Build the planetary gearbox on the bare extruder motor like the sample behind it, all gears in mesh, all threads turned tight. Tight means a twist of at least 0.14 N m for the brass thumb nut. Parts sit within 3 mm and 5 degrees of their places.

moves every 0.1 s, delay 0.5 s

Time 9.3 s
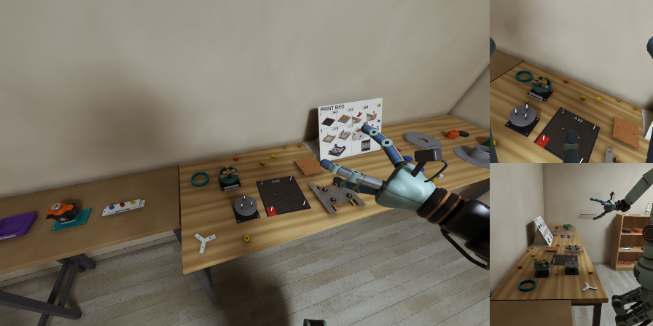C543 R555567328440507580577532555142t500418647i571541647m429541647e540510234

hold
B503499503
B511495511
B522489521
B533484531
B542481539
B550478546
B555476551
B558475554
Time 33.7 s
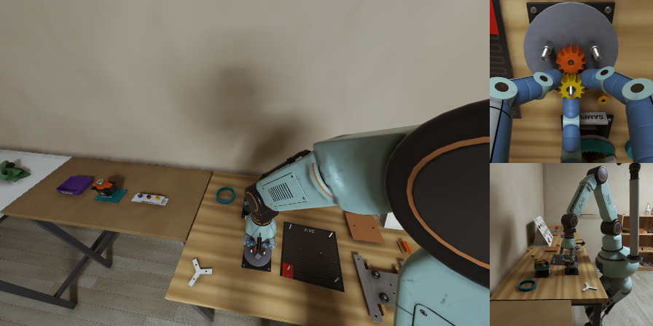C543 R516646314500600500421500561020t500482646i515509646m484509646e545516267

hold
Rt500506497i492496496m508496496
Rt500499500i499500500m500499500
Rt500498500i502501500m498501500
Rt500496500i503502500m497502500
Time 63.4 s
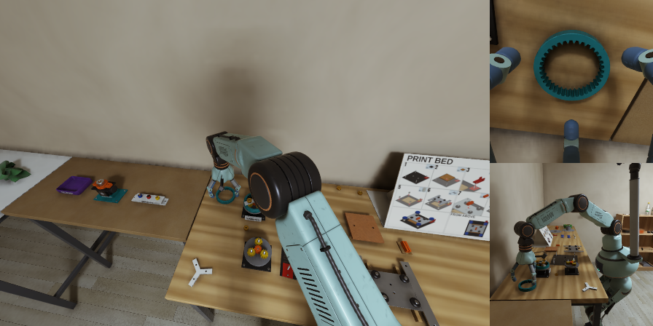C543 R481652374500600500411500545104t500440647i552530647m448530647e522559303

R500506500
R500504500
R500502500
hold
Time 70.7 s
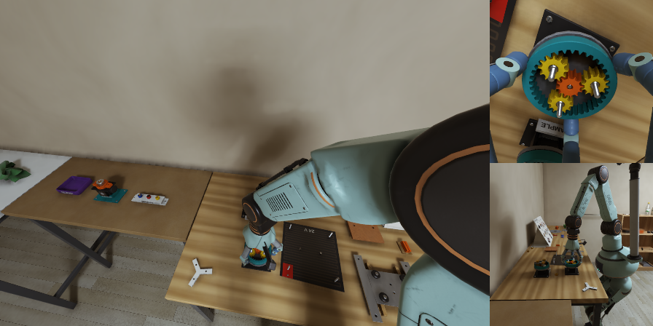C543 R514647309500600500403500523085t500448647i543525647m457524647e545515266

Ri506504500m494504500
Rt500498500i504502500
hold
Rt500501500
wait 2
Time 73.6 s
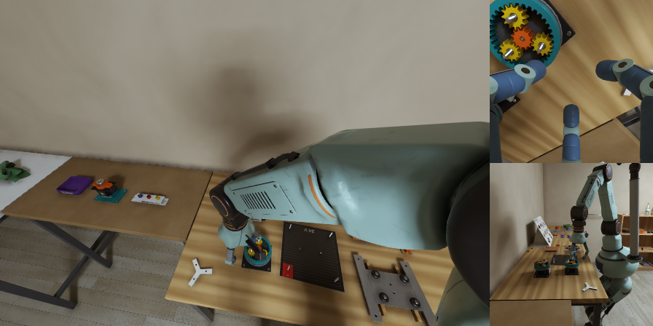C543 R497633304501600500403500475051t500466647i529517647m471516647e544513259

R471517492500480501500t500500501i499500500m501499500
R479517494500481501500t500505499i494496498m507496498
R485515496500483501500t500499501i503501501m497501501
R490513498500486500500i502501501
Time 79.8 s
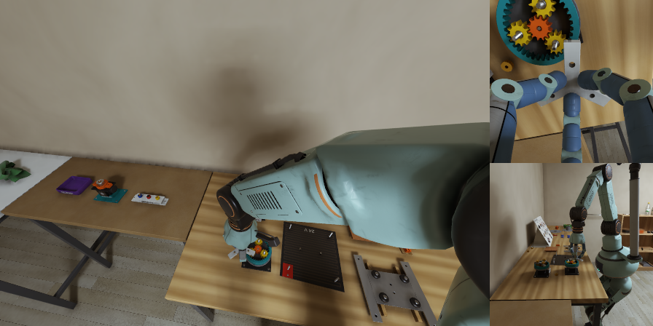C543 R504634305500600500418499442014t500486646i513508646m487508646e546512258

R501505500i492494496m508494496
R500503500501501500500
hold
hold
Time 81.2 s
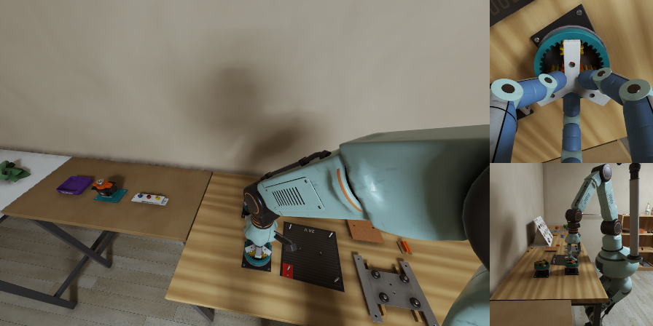C543 R515638309500600500407500462014t500486646i513508646m487508646e549512259

R500506500
R500506500
R500506500
R500506500
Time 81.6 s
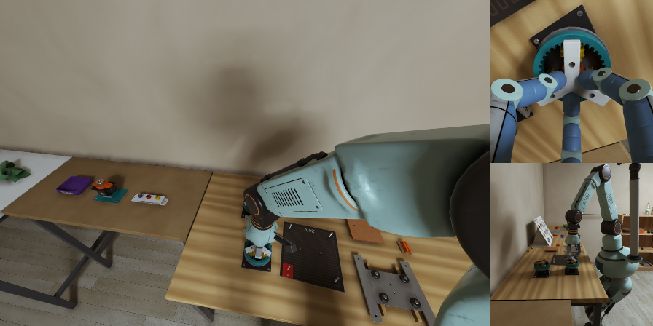C543 R515640309500600500407500462014t500486646i513508646m487508646e548513260

R500505500
R500504500
hold
R500501501
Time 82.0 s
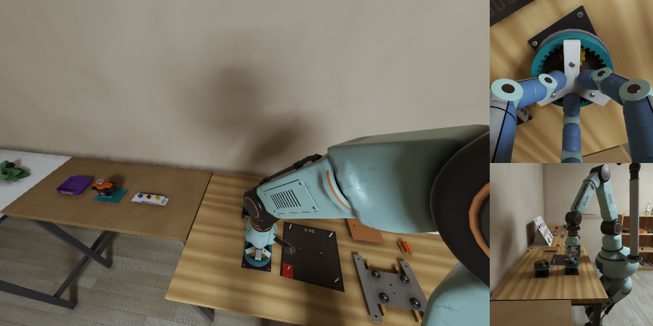C543 R515642309500600500407500462014t500486646i513508646m487508646e547513262

hold
R499501500
R500501499
hold
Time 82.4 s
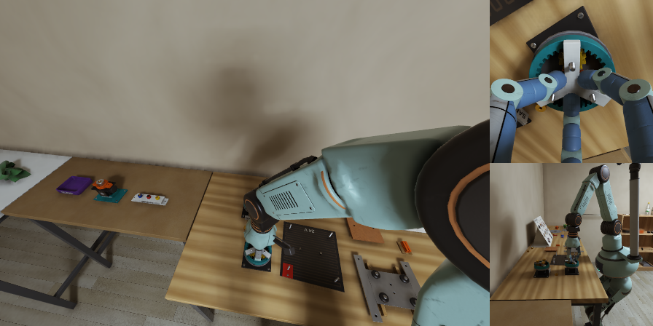C543 R515644309500600500407500462014t500486646i513508646m487508646e546514263

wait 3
Rt500503499i496497498m504497498
Rt500501500i499500500m501500500
Rt500498500i502501500m498501500
Rt500496500i504502500m497502500
R500501500t500493500i505502500m495502500
Rt500494500i505502500m495502500
Ri502501500m497501500
Rt500499500
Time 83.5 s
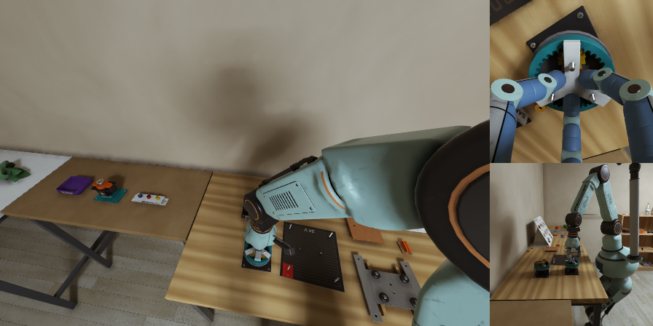C543 R515644309500600500407500462016t500485647i514508646m486509646e546514263

hold
hold
R500495500
R500489500
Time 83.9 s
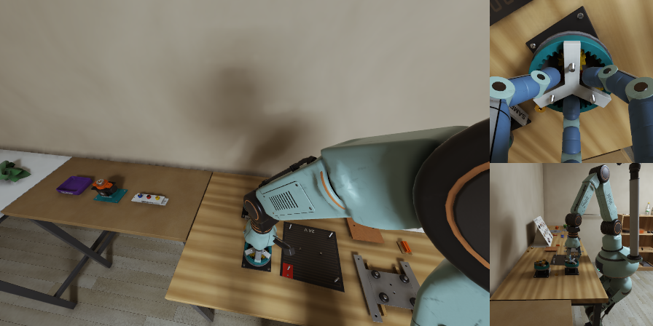C543 R515644308500600500407500462027t500478647i519510646m481511646e546514263

R500482501
R498477504499501500500
R493479517499502500500
R489487530500502500500
R486501538500502500500
R485512539500503500500
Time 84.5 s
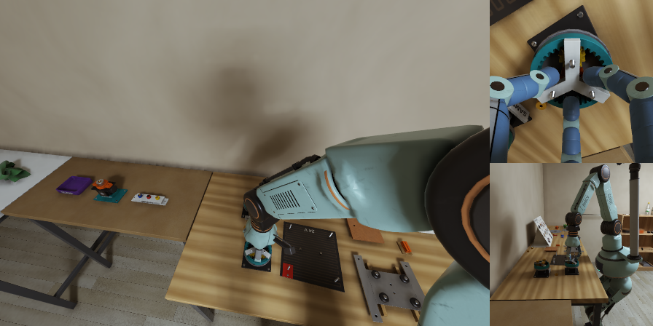C543 R515642308500600500407500462028t500478647i519511646m481511646e547513262

R487519534500503500500
R489523527501502500500
R492523519501502500500
R495521512501502500500
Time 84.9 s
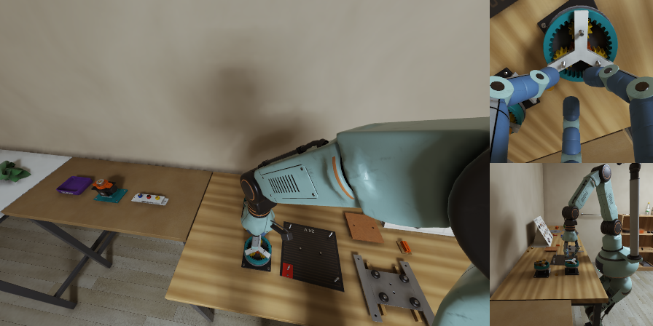C543 R512634316500600500407500464028t500478647i519511646m481511646e547513262

R498517507
R499513503500501501500
R499508501500501500500
R500505500501501500500
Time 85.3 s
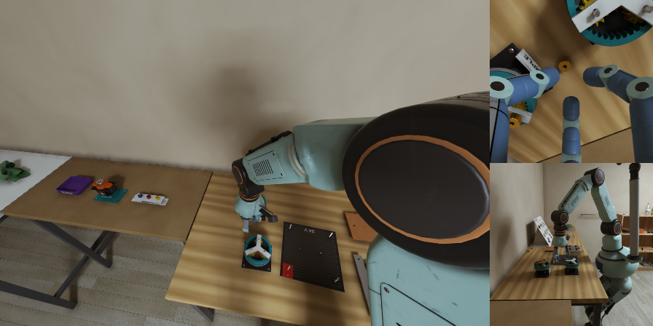C543 R507641330500600499405500468028t500478647i519511646m481511646e541521275

R500502500
hold
hold
R500504500t500497500i503502500m498502500
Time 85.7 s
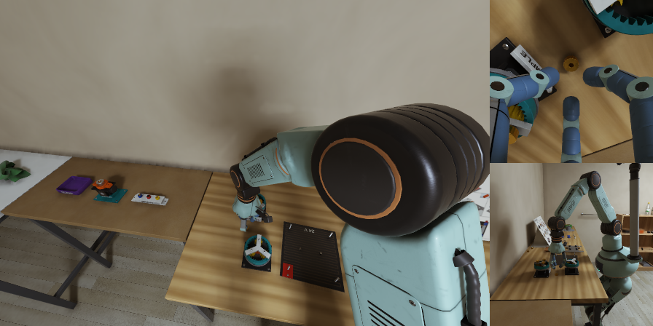C543 R505648334500600499405500470028t500478647i519511646m481511646e538526281

R500509500
R500512500
R500513500
R500514499m499500500
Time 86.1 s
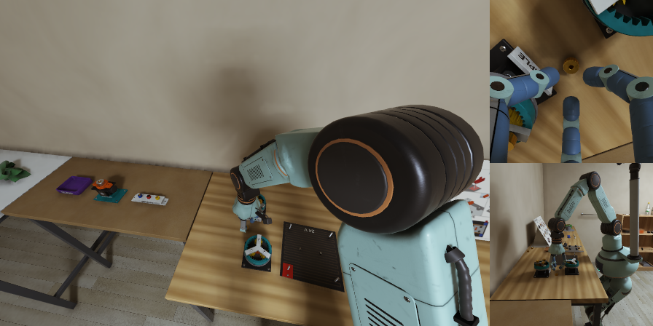C543 R505650334500600500404500471028t500478647i519511646m481511646e537526281

R500513500
R500510500
R500508500
R500506500
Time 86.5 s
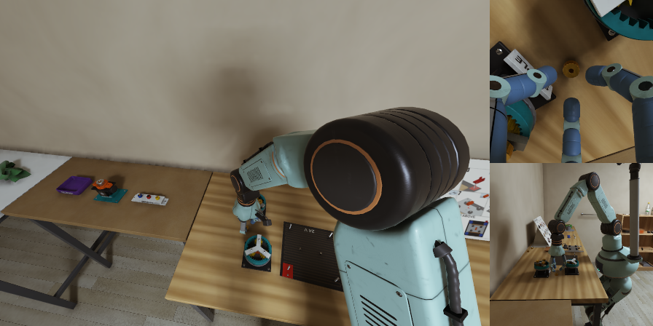C543 R505653334500600500404500471033t500475647i521512646m479513646e536527283

R500504500
hold
R500501500
hold
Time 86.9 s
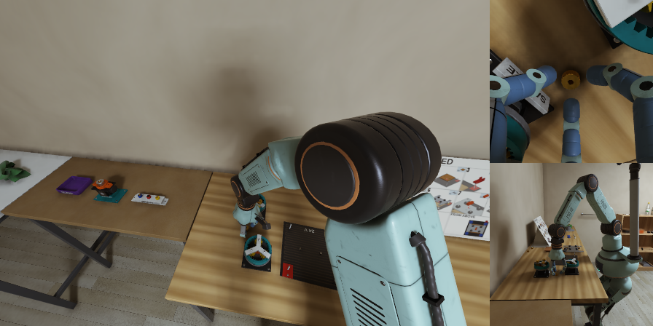C543 R505658334500600500404500471034t500475647i522512646m478513646e535530286

hold
Rt500505500i496498500m504498500
hold
Rt500505500m504498500
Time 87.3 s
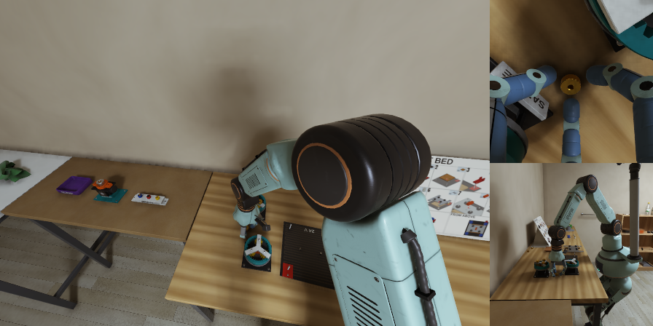C543 R505660334500600500404500471034t500475647i522512646m478513646e535531286

Rt500505500i496498500m504498500
Rt500505500i496498500m504498500
Rt500505500i496498500m504497500
Rt500505500i496498500m504497500
Rt500500499i496498500m500499500
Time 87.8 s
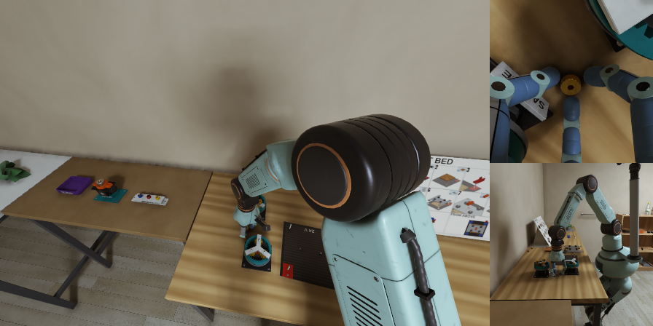C543 R505660334500600500404500471027t500479647i519511646m481511646e535531287

Rt500502499i498499499m503498499
Rt500506497i494496496m508495496
Rt500508497i493495496m510494495
Ri493495496
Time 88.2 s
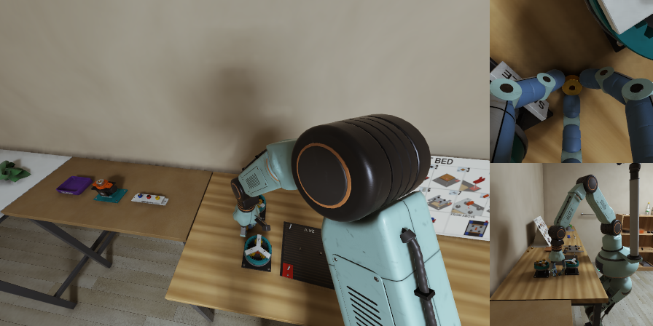C543 R505660334500600500404500471017t500485647i515509647m485509647e535531287

hold
Ri492496496
hold
hold
R500495500
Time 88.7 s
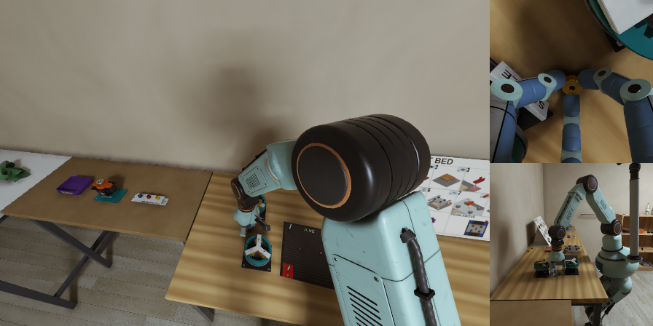C543 R505660334500600500404500471016t500485646i514508646m486508647e535531287

R500489500499499500500
R501481499499495500500
R501475498500489500500
R503467494500482500500
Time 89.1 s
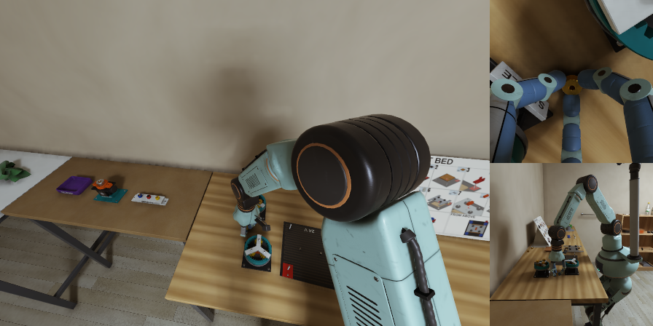C543 R505660334500600500404500471015t500485646i514508646m486508647e535531287

R505462490500476500500
R509461484500472500500
R512464478500469500500t500508496i491495495m510493494
R514473473500468500500t500507497i492496496m509494495
